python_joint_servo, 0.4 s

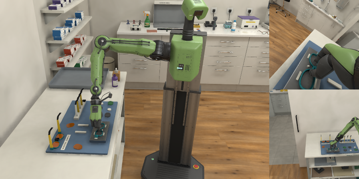R joints -50 107 99 1 100, 442 -432 48, 0 6 -100, 98 20 1, 6, tips 15 32 124, 15 62 125, 6 44 65, -10 42 58. Torso joints 739. Base. Camera 1526 35 915, -86 -21 -46, -24 97 1
arm.servo_j([-0.878, 1.865, 1.730, 0.017, 1.742])
arm.gripper.move(0.006)
arm.move_thumb(0.015, 0.032, 0.124)
arm.move_index(0.015, 0.062, 0.125)
arm.move_middle(0.006, 0.044, 0.065)
arm.move_ring(-0.010, 0.042, 0.058)
torso.move(0.739)
base.move(0.000, 0.000, 0.000)

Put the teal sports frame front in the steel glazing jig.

arm.servo_j([-0.879, 1.865, 1.730, 0.018, 1.742])
arm.gripper.move(0.003)
arm.move_thumb(0.015, 0.033, 0.124)
arm.move_index(0.015, 0.061, 0.125)
base.move(0.000, 0.000, 0.001)
